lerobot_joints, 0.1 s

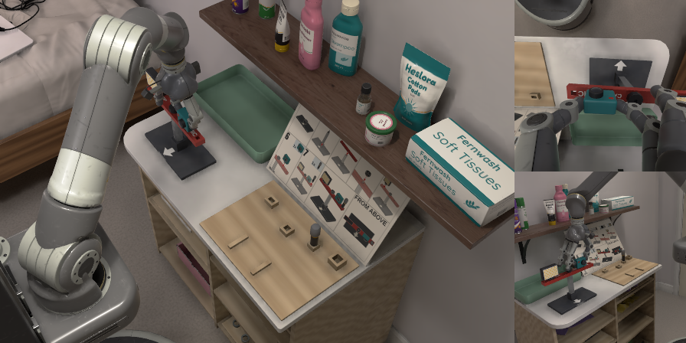R joints -23 36 23 96 -37 57 -51, 521 375 203, 8 1 -100, -2 100 1, 49, tips 0 -37 175, 30 94 176, 0 35 178, -30 95 176. Torso joints 714. Camera 8 -733 1371, 36 54 -76, 83 -56 0
{"j1.pos": -23.4, "j2.pos": 35.8, "j3.pos": 22.8, "j4.pos": 95.8, "j5.pos": -36.5, "j6.pos": 56.9, "j7.pos": -50.5, "grip.pos": 32, "thumb_x.pos": 0.0, "thumb_y.pos": -37.5, "thumb_z.pos": 175.0, "index_x.pos": 30.3, "index_y.pos": 94.0, "index_z.pos": 176.0, "middle_x.pos": 0.0, "middle_y.pos": 34.6, "middle_z.pos": 177.7, "ring_x.pos": -30.3, "ring_y.pos": 94.7, "ring_z.pos": 176.2, "t1.pos": 714.2}

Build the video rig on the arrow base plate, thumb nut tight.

{"j1.pos": -23.4, "j2.pos": 36.7, "j3.pos": 22.7, "j4.pos": 95.7, "j5.pos": -36.7, "j6.pos": 56.1, "j7.pos": -50.6, "grip.pos": 22, "thumb_x.pos": 0.0, "thumb_y.pos": -6.0, "thumb_z.pos": 164.2, "index_x.pos": 30.3, "index_y.pos": 94.0, "index_z.pos": 176.0, "middle_x.pos": 0.0, "middle_y.pos": -12.5, "middle_z.pos": 156.8, "ring_x.pos": -30.3, "ring_y.pos": 95.6, "ring_z.pos": 175.9, "t1.pos": 714.0}
